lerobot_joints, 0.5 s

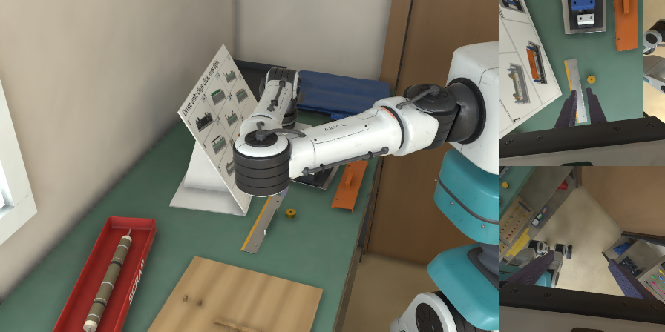R joints -2 114 35 121 -52 103 -136, 290 -331 321, 0 0 -100, 0 -100 0, 128. L joints 100 102 -103 131 86 -89 -8, 278 420 89, 1 0 -100, -60 -80 0, 22. Torso joints 361. Base. Camera -620 752 782, 80 -24 -55, -28 -96 1
{"right_j1.pos": -1.7, "right_j2.pos": 113.7, "right_j3.pos": 35.3, "right_j4.pos": 121.2, "right_j5.pos": -51.5, "right_j6.pos": 102.9, "right_j7.pos": -136.2, "right_grip.pos": 100, "left_j1.pos": 100.4, "left_j2.pos": 102.5, "left_j3.pos": -103.0, "left_j4.pos": 131.0, "left_j5.pos": 86.4, "left_j6.pos": -88.8, "left_j7.pos": -7.8, "left_grip.pos": 17, "t1.pos": 361.1, "forward.pos": 0.0, "left.pos": 0.0, "turn_left.pos": 0.0}

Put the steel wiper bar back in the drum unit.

{"right_j1.pos": -1.7, "right_j2.pos": 113.5, "right_j3.pos": 35.2, "right_j4.pos": 121.6, "right_j5.pos": -51.8, "right_j6.pos": 102.7, "right_j7.pos": -136.0, "right_grip.pos": 100, "left_j1.pos": 99.6, "left_j2.pos": 106.6, "left_j3.pos": -111.9, "left_j4.pos": 130.1, "left_j5.pos": 79.4, "left_j6.pos": -82.4, "left_j7.pos": -10.6, "left_grip.pos": 17, "t1.pos": 363.4, "forward.pos": -0.1, "left.pos": -0.1, "turn_left.pos": 0.0}
